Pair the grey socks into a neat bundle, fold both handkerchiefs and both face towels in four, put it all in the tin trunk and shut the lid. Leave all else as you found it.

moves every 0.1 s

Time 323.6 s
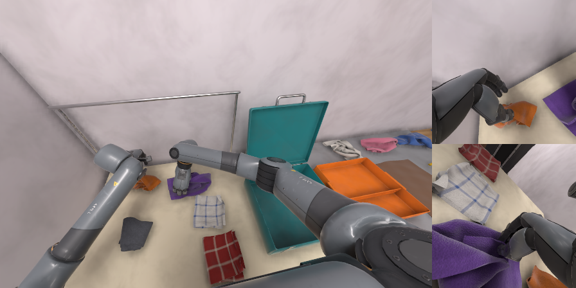C545 R463664337481597513485510402003t517537624i524557624m506555625r487552621e543591310 L421633345500600500531500405040t517481623i526425625m506425625r485425621e403612240 E490545

R501487499501505495500t500505500i500496500m500494499
R501483499500507493500t500506500i500495500m500494499
R501483498500508493500t500502499i499494500m500494499
R501488499501506495500i499493499
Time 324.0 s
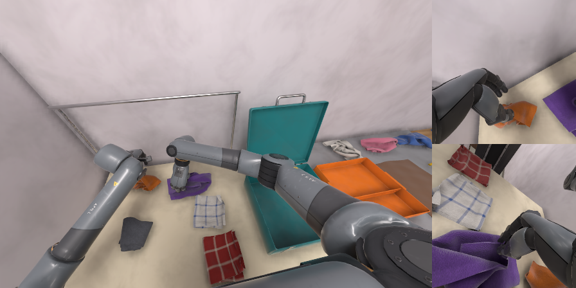C545 R463657336492598516476514404001t516535625i524554626m506551626r487548621e545589312 L421633345500600500531500405040t517481623i526425625m506425625r485425621e403612240 E490545

R500495500t501508498i500496498m500497498
R500499500t502517496i500494497m500496497
Rt503523493i499491496m500494497
Rt503525491i499488495m500492496
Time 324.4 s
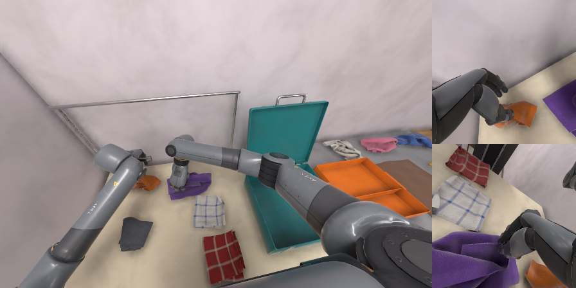C545 R463656336494598516475514404000t516537625i524553625m506552626r487548621e545589312 L421633345500600500531500405040t517481623i526425625m506425625r485425621e403612240 E490545

hold
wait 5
R503494501498507500500e507497503
R505489502496514500500
R506487503496517500500
